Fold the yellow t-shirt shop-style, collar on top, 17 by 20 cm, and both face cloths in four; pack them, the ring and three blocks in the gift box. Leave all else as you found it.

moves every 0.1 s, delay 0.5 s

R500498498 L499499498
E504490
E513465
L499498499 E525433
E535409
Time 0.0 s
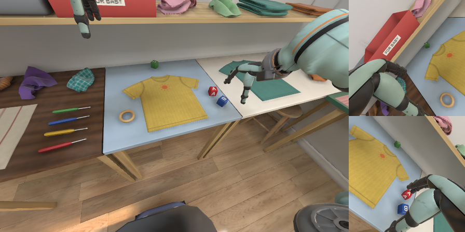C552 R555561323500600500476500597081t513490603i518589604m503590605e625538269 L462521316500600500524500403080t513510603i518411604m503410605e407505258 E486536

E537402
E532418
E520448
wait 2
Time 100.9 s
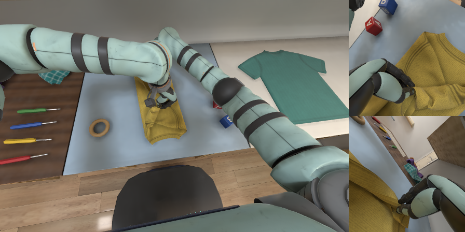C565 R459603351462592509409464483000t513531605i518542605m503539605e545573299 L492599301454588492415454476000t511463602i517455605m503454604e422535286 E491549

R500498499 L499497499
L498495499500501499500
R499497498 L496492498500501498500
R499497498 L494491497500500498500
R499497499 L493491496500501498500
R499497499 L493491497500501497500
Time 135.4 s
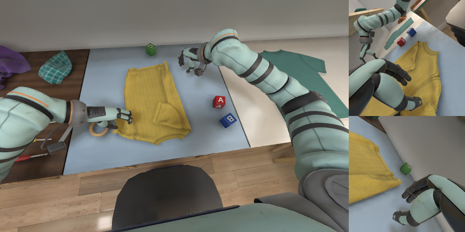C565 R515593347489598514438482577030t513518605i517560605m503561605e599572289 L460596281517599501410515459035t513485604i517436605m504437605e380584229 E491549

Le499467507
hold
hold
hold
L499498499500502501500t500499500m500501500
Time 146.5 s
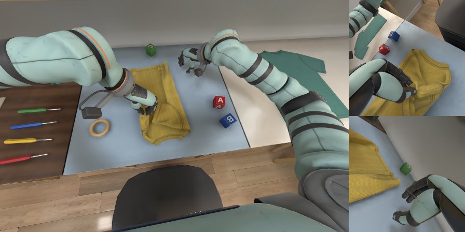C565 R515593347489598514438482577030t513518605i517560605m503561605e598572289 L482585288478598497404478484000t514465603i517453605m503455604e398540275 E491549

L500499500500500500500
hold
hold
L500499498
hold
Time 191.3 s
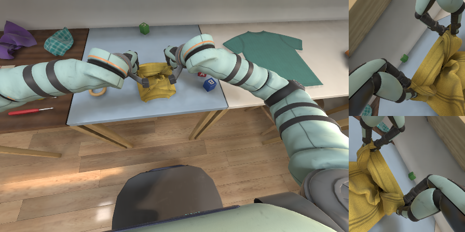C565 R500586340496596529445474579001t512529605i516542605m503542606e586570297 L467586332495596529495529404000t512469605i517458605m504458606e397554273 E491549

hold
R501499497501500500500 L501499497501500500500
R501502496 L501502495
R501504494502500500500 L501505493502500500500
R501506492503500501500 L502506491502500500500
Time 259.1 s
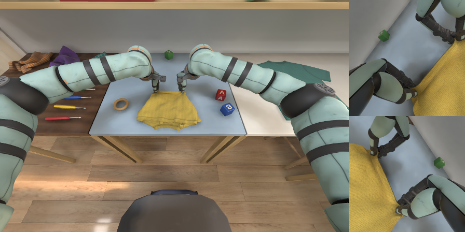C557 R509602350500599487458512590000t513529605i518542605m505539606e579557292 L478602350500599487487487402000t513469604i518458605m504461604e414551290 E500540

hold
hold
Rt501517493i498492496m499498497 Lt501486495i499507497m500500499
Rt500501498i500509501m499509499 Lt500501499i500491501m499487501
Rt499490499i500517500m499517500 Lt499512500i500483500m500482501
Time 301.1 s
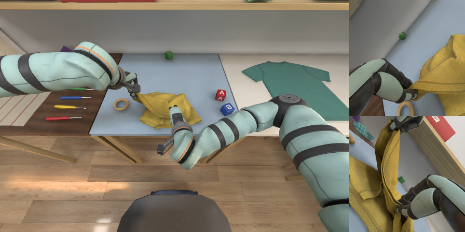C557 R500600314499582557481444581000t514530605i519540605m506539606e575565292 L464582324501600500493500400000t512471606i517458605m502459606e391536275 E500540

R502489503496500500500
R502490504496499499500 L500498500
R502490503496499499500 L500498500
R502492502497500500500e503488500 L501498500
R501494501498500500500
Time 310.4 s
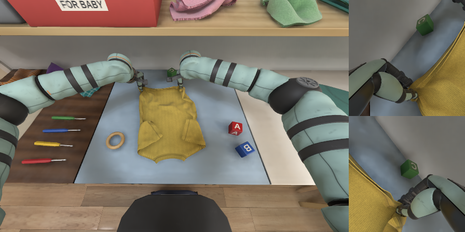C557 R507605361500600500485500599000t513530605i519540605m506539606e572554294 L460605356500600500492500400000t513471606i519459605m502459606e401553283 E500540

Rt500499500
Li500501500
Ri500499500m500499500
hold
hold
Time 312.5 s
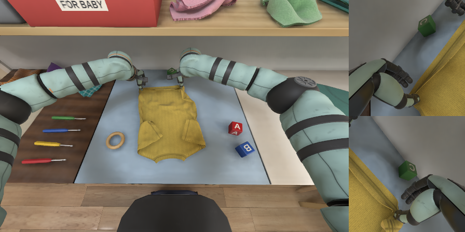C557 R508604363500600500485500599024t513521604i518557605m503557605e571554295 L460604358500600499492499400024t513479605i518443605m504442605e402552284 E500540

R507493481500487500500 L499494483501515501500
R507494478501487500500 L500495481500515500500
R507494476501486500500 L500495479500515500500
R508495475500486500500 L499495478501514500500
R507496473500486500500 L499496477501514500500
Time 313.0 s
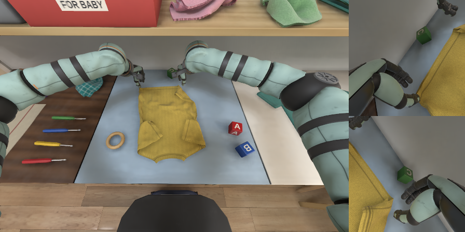C557 R510597358500600501469499595024t513521604i518557605m503557605e579549293 L459596354499600502475502403024t513479605i518443605m504442605e397549281 E500540

R507497473500486499500 L499496476500515501500e489495490
R506497473500486499500 L499497476500515501500e490495490
R505498473500487500500 L500497476500515500500
R504498473500486500500 L500497477500515500500
R503498474500486500500 L500497478500514500500
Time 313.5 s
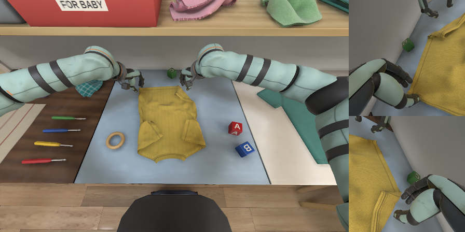C557 R513594345500600504446497584024t513521604i518557605m503557605e592549289 L459595343499600504449503414024t513479605i518443605m504442605e389548274 E500540

R502499476500487500500 L500498479500514500500
R501499477499488500500 L500498479500515501500
R501499477498488500500 L501497480499515501500
R501499477498489499500 L501497480498515500500
R500500477499489499500 L501498480498515500500
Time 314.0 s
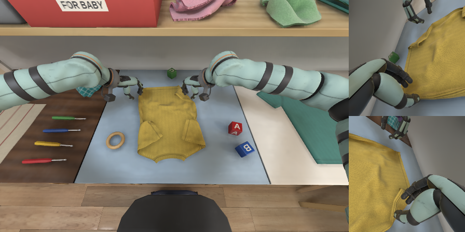C557 R516594332500600506426496567024t513521604i518557605m503557605e601549284 L459594331500600506427504432024t513479605i518443605m504442605e383545268 E500540

R500500477499489500500 L501498480499514500500
R500500477498489500500 L502497480499514501500
R499501477498489500500 L502497480499515501500
R499502477499489500500 L502498480498515500500
R499502477499489500500 L503498480498514500500
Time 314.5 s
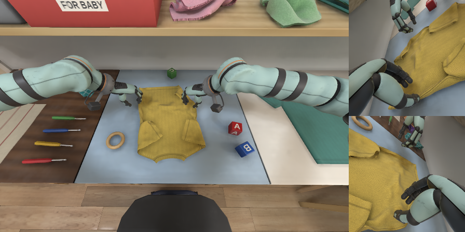C557 R516594319500600504413498549024t513521604i518557605m503557605e606549280 L459593320501600504411502455024t513479605i518443605m504442605e380545264 E500540

R499502477499489499500 L503498480499514501500
R498502476498489499500 L502499480499515501500
R498502478498489500500 L502499481499514500500
R498502481499491500500 L503498483499512500500
R498502484499493500500 L503498486499510501500
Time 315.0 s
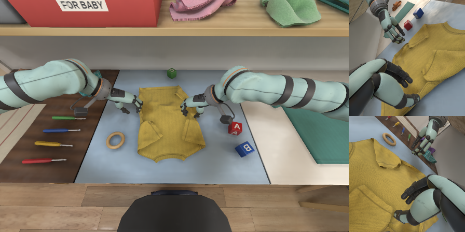C557 R516595307499600502405498530024t513521604i518557605m503557605e609550278 L460593309501600503402501481024t513479605i518443605m504442605e379545262 E500540

R498501489499495500500 L502499490499507501500
R499500494500497500500 L501499494499503500500
R500499497
hold
hold
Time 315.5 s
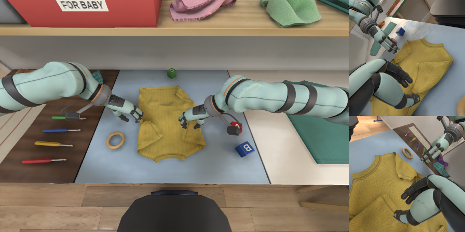C557 R515597296500600500401500512024t513521604i518557605m503557605e609551277 L461592300500600501400500505024t513479605i518443605m504442605e379545262 E500540

R498500499
R496503498
R495505497500501500500
R494507497500502500500
R494508497500502500500
R495509498
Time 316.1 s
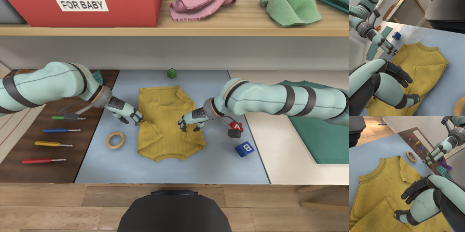C557 R514598295500600500400500510024t513521604i518557605m503557605e609551278 L461593299500600501400500508024t513479605i518443605m504442605e379546262 E500540

R497510499500501500500
R499510499500501500500
R500510499
R500509499
R500507499
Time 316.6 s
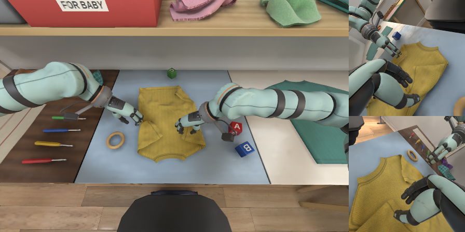C557 R512601294500600500401500512024t513521604i518557605m503557605e607554279 L462593299500600500400500508024t513479605i518443605m504442605e379546262 E500540

R500505499
hold
hold
hold
hold
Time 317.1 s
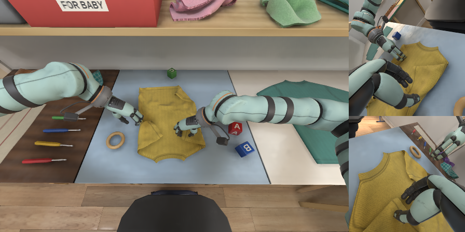C557 R511608294500600499401500513024t513521604i518557605m503557605e605559279 L462593299500600500400500508024t513479605i518443605m504442605e379545262 E500540

hold
Rt500504500i500496500m500495500
hold
Rt500504500i500496500m500495500
Rt500504500i500495500m500494500
Rt500504500m500495500
Rt500504500i500495500m500494500
Rt500504500i500495500m500494500
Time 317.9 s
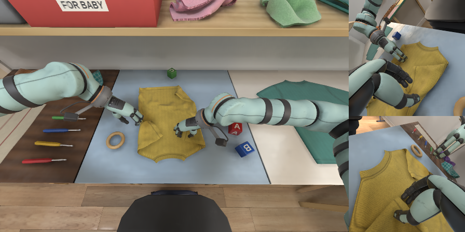C557 R511609294500600500401500513023t513522604i518557605m503557605e605559279 L462593299500600500400500508024t513479605i518443605m504442605e379546262 E500540

Rt500504500i500495500m500494500
Rt500505500i500495500m500494500
Rt500505500i500494500m500494500
Rt500505500i500494499m500494499
Rt500507500i500493499
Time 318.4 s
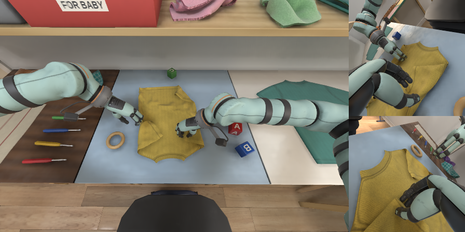C557 R511609294500600500401500513008t513528604i518549605m503547606e605559279 L462593299500600500400500508024t513479605i518443605m504442605e379546262 E500540

Rt500506498i499496499
Rt501514496i499491497m501494497
Rt501521492i498487494m502492495
Rt502523491i498486494m502491495
hold
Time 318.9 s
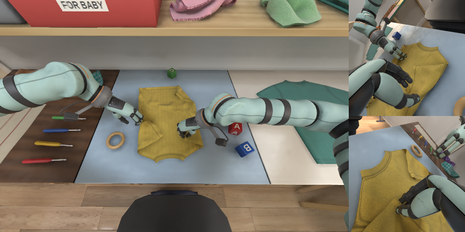C557 R511609294500600500401500513000t513530606i518544606m502541607e605559279 L462593299500600500400500508024t513479605i518443605m504442605e379546262 E500540

hold
hold
hold
hold
hold
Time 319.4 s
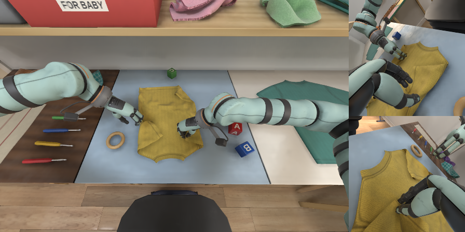C557 R511609294500600500401500513000t513531606i520541605m505541607e605559279 L462593299500600500400500508024t513479605i518443605m504442605e379546262 E500540

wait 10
R501497499
R502495499
R502493498
R503491498
R504489499
R504489499
R504489498
R505489498
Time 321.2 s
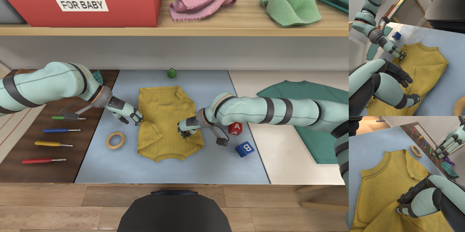C557 R511608294500600500401500513000t513531606i520541605m505541607e606559279 L462593299500600500400500508024t513479605i518443605m504442605e379545262 E500540

R505489499
R505489499
R506489499
R506489499
R505490498
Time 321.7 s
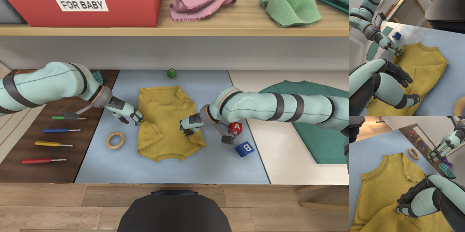C557 R513602294500600500401500513000t513531606i520541605m505541607e608554278 L461593299500600500400500508024t513479605i518443605m504442605e379545262 E500540

R505492499
R505493499
R504495499
R502497499
hold
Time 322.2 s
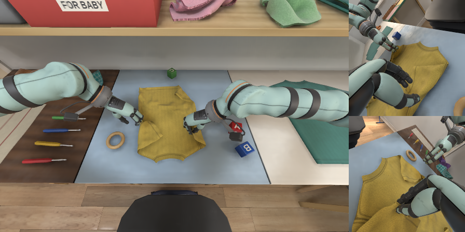C557 R516597293500600500401500513000t513531606i520541605m505541607e611550276 L461593299500600500400500508024t513479605i518443605m504442605e379546262 E500540

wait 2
R502496499 L503498499500499500500
R506494499 L507498498500496500500
R509493498 L512499497500493500500
R512491498 L515500496500492500500
R514491498 L516500496500490500500
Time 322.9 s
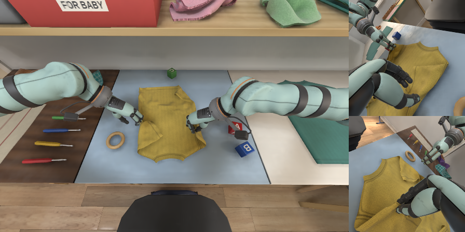C557 R518595293500600500401500513000t513531606i520541605m505541607e612549275 L461593299500600500400500508024t513479605i518443605m504442605e379546262 E500540

R515491499 L516501495500489500500
R515492499 L516501495500489499500
R515494499 L515502496500489499500
R515495499 L514503496500489500500e509500510
R515495498 L514503497501489500500
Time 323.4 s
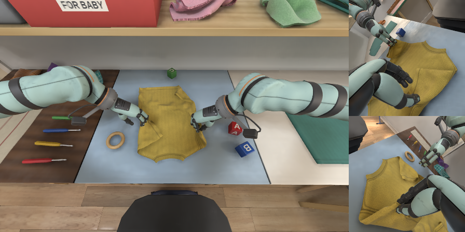C557 R523592293500600500401500513000t513531606i520541605m505541607e616545271 L468593298500600500400500495024t513479605i518443605m504442605e380546264 E500540

R516496498 L513503497501489500500
R516498499 L512504497500490500500
R517500499 L512505497500491500500
R518502498 L512507497500493500500
R519503498 L511509498500494500500
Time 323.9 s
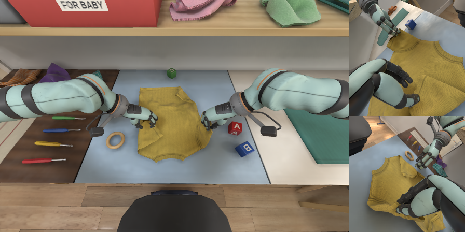C557 R531589293500600500401500513000t513531606i520541605m505541607e622542263 L476595296500600500403500474024t513479605i518443605m504442605e384546269 E500540

R518503499500500499500 L509511498500494500500
R513502499 L507512498501494500500
R507501499 L504513498501495500500
R503500499 L501513498
L500512499
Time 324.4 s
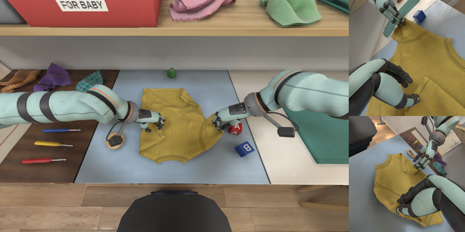C557 R541590293500600500401500513000t513531606i520541605m505541607e626539254 L482599295500600500409500459024t513479605i518443605m504442605e389550274 E500540

L499509499
L499506499
L500503499
hold
hold
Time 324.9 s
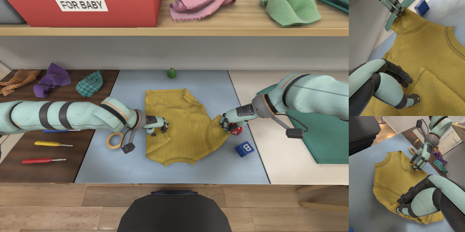C557 R545591293500600500401500513000t513531606i520541605m505541607e628538251 L485607295500600500412500453024t513479605i518443605m504442605e391557275 E500540

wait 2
Lt500495500i500505500m500504500
hold
Lt500495500i500505500m500504500
Lt500495500i500506500m500504500
Lt500495500i500505500m499504500
Lt500495500i500506500m499504500
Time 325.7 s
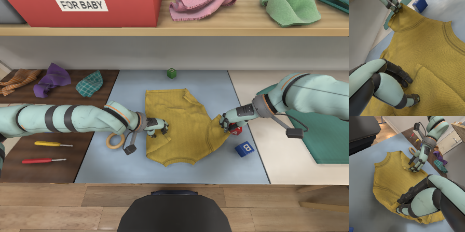C557 R545591293500600500401501513000t513531606i520541605m505541607e628538251 L485609295500600500412500453024t513479605i518443605m504442605e391558275 E500540

Lt500495500i500506500m500505500
Lt500495500i500506500m500505500
Lt500495500i500507499m500505500
Lt500494500i500507498m500505500
Lt500493500i500506498m500505500
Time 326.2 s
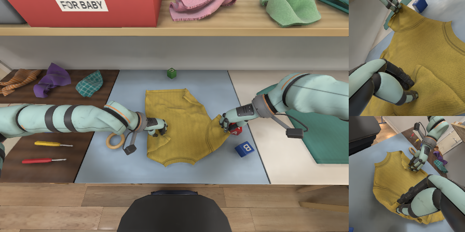C557 R545591293500600500401501513000t513531606i520541605m505541607e628538251 L485609295500600500412500453008t513471605i518451606m503449605e391558275 E500540

Lt500492499m500505500
Lt500497499i499502500m500506500
Lt500495498m500502499
Lt501485495i499507497m500502498
Lt502478493i499511496m501504497
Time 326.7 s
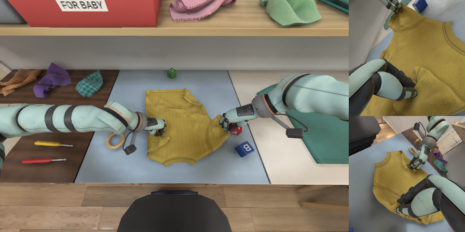C557 R545591293500600500401501513000t513531606i520541605m505541607e628538251 L485609295500600500412500453000t513468606i518457606m503456606e391558275 E500540

Lt502474491i498513494m501505497
hold
Li496513495
Li493510496
hold
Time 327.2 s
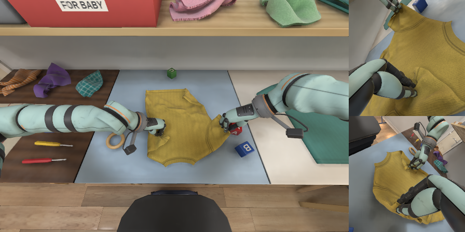C557 R545591293500600499401501513000t513531606i520541605m505541607e628538251 L485609295500600500412500453000t513467606i518457606m503459605e391558275 E500540

Li494512495
hold
Li500514494
hold
hold
